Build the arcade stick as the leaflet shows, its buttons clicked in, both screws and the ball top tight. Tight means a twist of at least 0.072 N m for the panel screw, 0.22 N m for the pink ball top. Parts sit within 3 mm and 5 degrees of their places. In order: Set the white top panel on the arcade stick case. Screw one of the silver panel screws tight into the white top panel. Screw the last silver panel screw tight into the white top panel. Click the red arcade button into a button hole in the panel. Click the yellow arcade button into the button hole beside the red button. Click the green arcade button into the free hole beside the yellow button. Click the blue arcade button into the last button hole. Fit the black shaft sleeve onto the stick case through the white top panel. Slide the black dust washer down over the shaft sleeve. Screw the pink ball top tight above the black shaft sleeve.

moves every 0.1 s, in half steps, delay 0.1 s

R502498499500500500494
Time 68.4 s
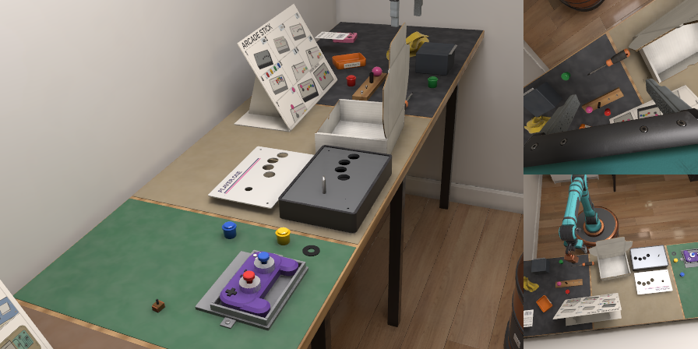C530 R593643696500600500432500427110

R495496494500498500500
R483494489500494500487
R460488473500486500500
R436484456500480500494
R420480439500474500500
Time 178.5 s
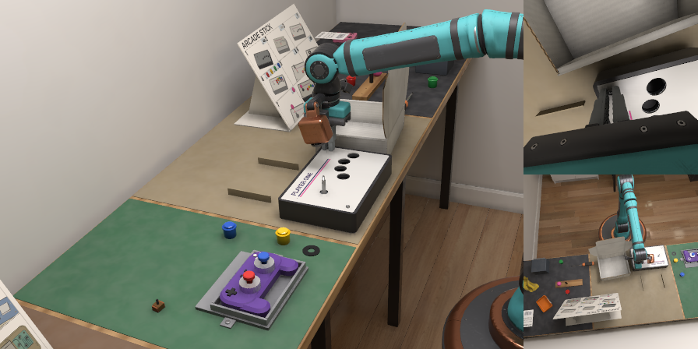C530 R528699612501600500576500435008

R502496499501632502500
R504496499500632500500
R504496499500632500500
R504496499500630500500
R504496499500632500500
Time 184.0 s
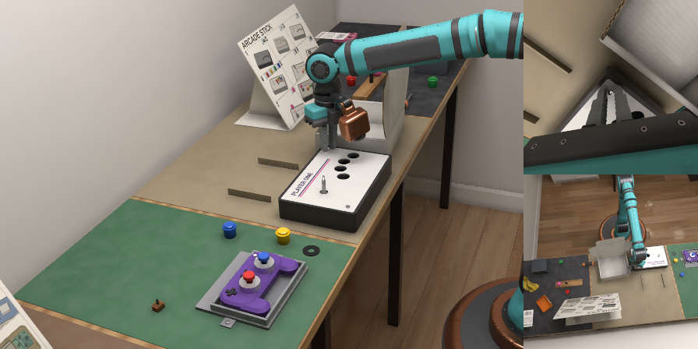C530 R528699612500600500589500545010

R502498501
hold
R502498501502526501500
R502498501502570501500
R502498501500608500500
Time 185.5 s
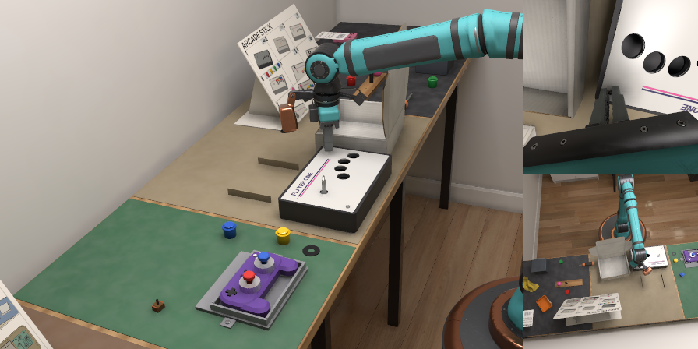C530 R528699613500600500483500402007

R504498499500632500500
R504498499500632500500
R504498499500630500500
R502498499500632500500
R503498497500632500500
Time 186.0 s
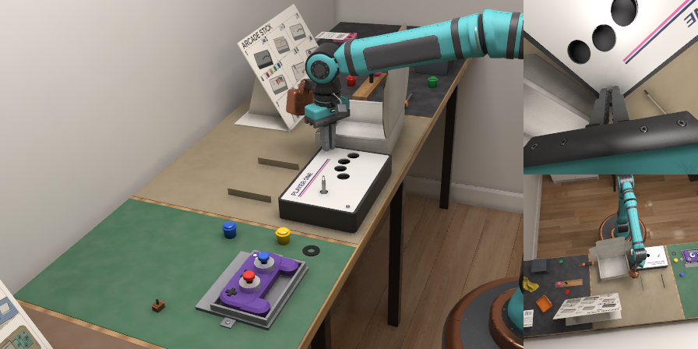C530 R528699613500600500406500465007

R503498497500632500500
R503498497500630500500
R503498497500630500500
R502498499500632500500
R502498499498632499500
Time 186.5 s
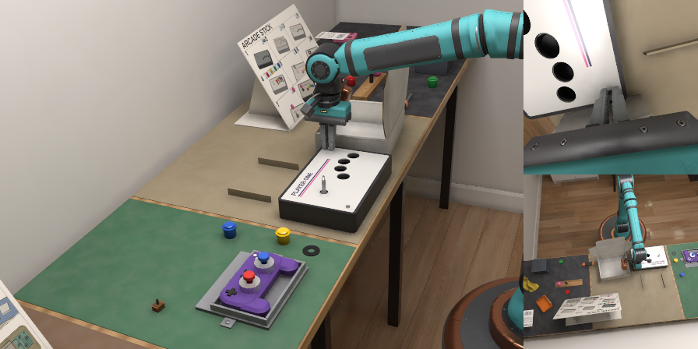C530 R528699613500600501422499563007

R501498498498632501500
R501498498499606502500
R501498498500562500500
hold
hold
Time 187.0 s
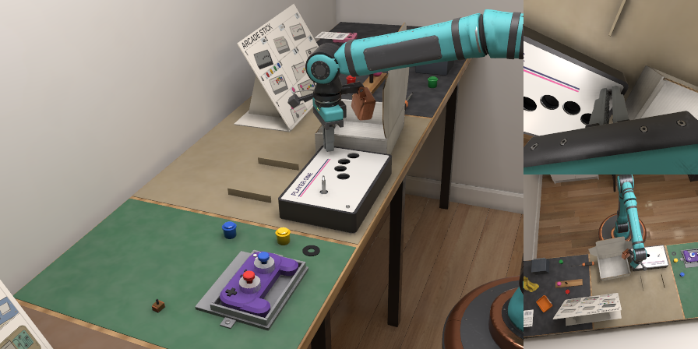C530 R528699613500600501480499598007

hold
R501498498499500502510
R501498498499500502507
hold
hold
R502498499500492500500
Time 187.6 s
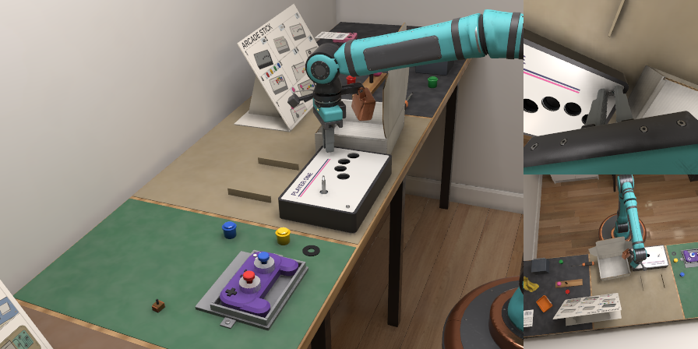C530 R528699612500600500480500598014

R502496501500454500500
R502498501500410500500
R502498501500378500500
R502498499500370500500
R502496499500370500500
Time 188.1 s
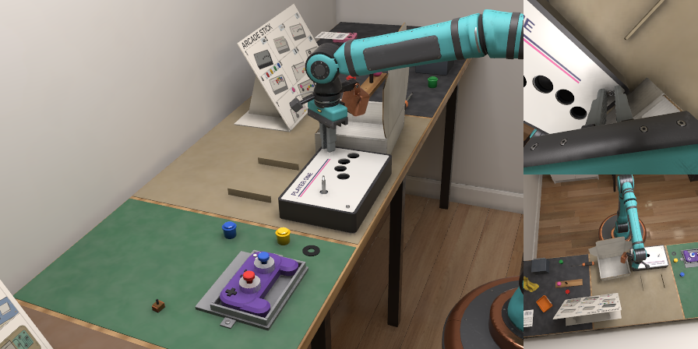C530 R528699613500600500432500573014

R502496499500370500500
R502498501502368501500
R502498501502368501500
R502498499500370500500
R502496499500370500500
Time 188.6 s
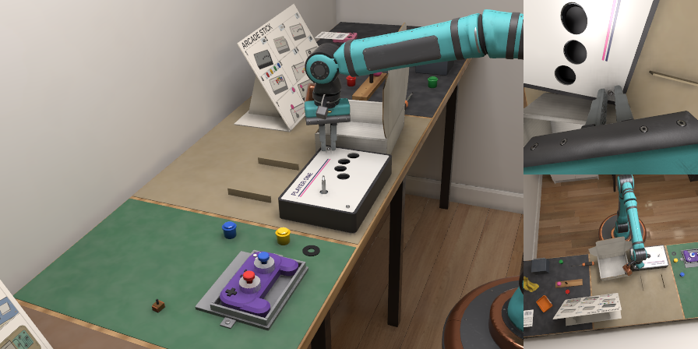C530 R528699613500600501402500479014

R502498499500370500500
R502498501500368500500
R502498501500368500500
R502498501500370500500
R502496499500370500500
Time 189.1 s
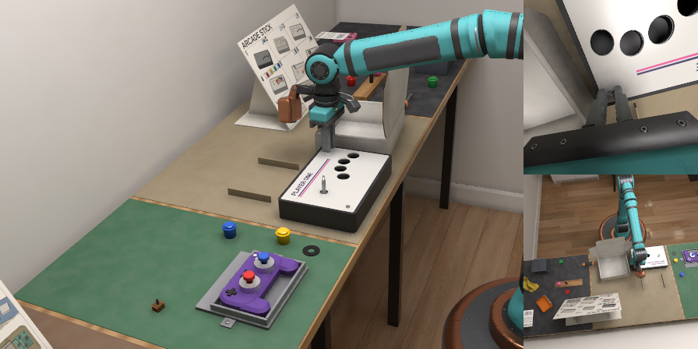C530 R528699612500600501468501405014

R502496499500370500500
R502498501498368499500
R502498501498370499500
R502498501498370499500
R502498499500370500500
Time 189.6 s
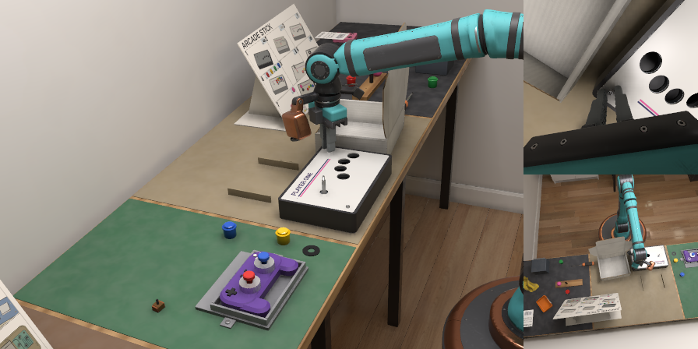C530 R528699612500600500564500424014

R502498499500368500500
R502498499500376500500
R502496501500416500500
R502498501500460500500
hold
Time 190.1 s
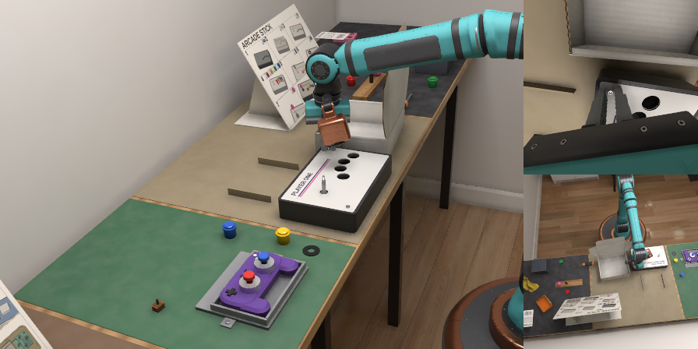C530 R528699612500600500600500501014

R502498499500500500486
hold
R502496499500500500500
hold
R502498501500506500500
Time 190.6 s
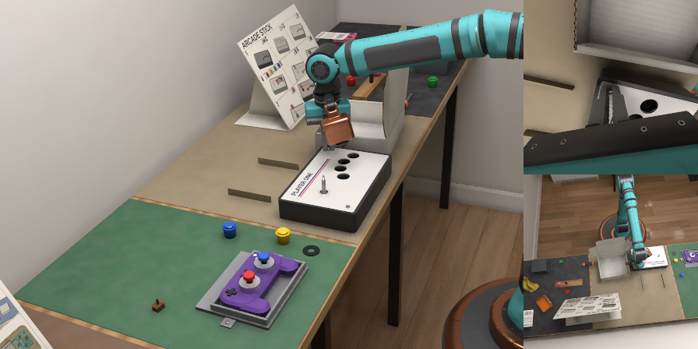C530 R528699612500600500600500502007

R502498501500542500500
R502498501500582500500
R502498499500610500500
R502498499500618500500
R502498499499620502500
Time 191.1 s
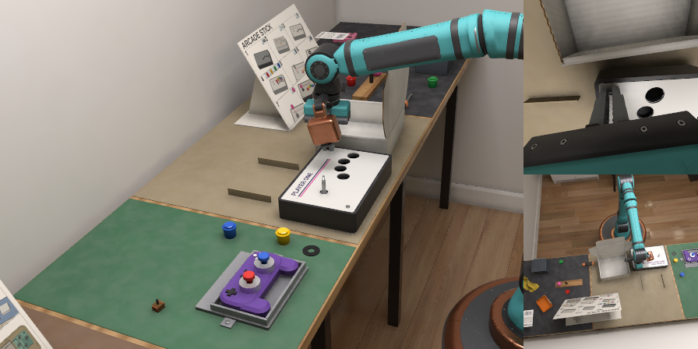C530 R528699612500600500589500454007

R502498499499620502500
R502498499499620502500
R502498499500620500500
R502498499500620500500
R502498499500620500500
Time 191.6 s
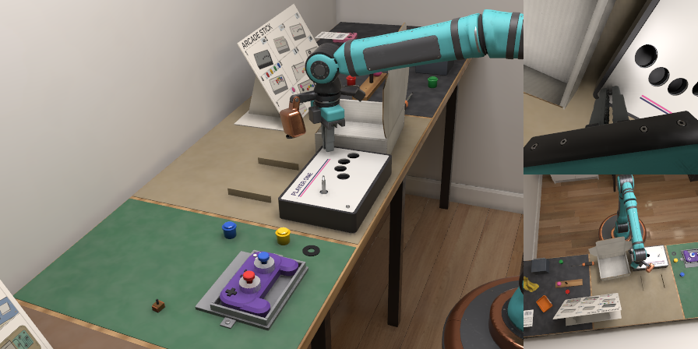C530 R528699613500600500514500401007

R502498499500620500500
R502498499500612500500
R502498499500578500500
hold
R502498499500510500500
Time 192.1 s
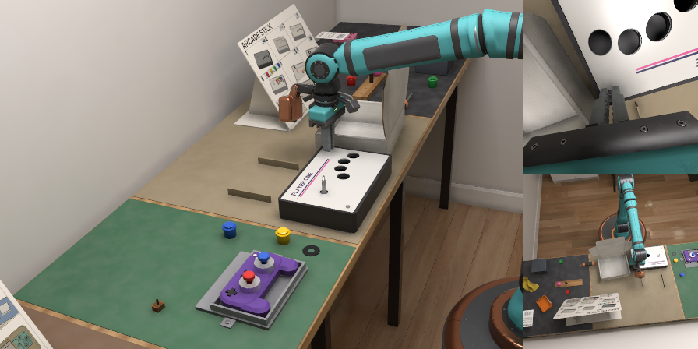C530 R528699613500600500439500420007

hold
hold
R502498499500544500500
R502498499502588501500
R502498499502620501500
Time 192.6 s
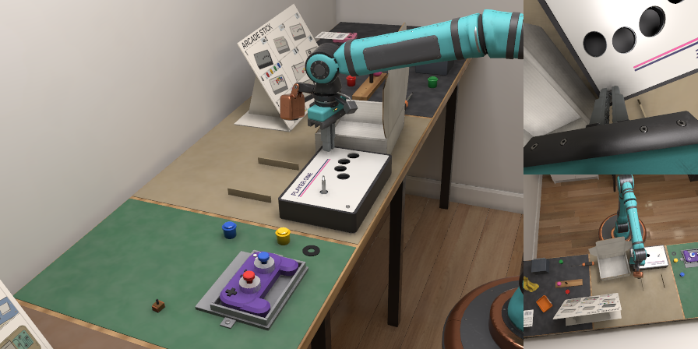C530 R528699613500600500427500431007

R502498499500616500500
R502498501500582500500
R502498501500540500515
hold
hold
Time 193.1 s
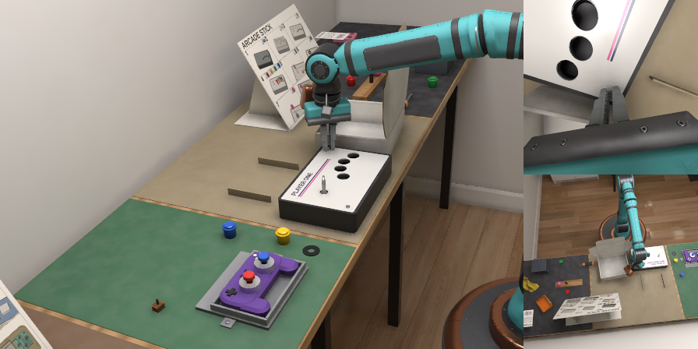C530 R528699612500600500401500489022

hold
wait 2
R502480499
R501460502
R504428516502498501500
R505406533504494499506
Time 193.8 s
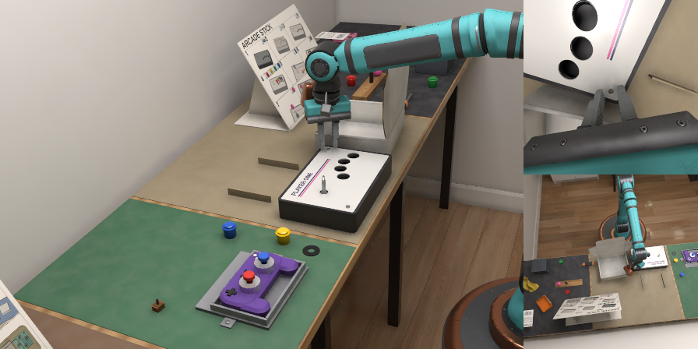C530 R528695613500600500401500489022

R510398559506488500500
R513404583508484500505
R519420604510482501500
R525432614512480503504
R529448621510478507500
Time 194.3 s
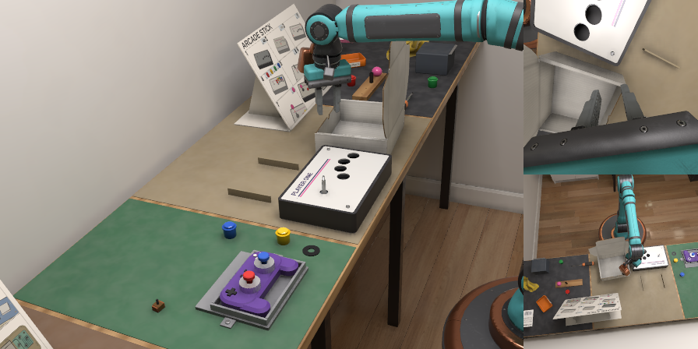C530 R530675629499600506402501478038

R533458622510478509503
R536470625507478511500
R540476625509478513503
R542484625508478515500
R545488624508478517503
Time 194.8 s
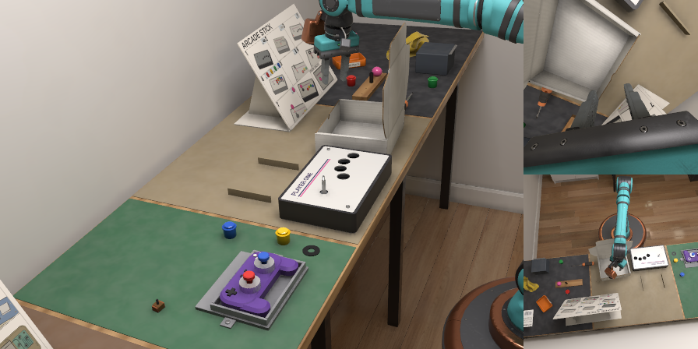C530 R538667657490599511408495461043

R545492624508480517500
R545496624508480517500
R543498623510480515500
R543500623510478515504
R543504623512480516500
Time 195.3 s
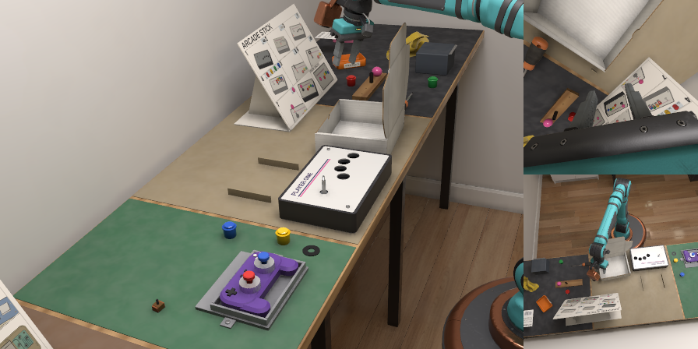C530 R548666685475596513417486446051

R540506625514480515500
R538510624516480515500
R534518623519480514500
R532528624519482514500
R526534623521482513503
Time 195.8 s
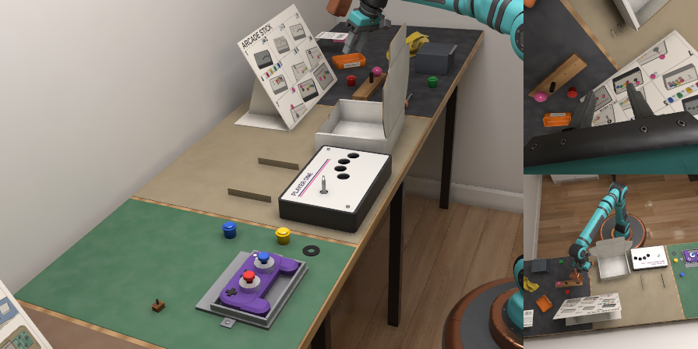C530 R557669714462590519429484432050

R521544619524482511500
R514556615526484510500
R507566609526486510500
R503574603526486510500
R498584591525488507500
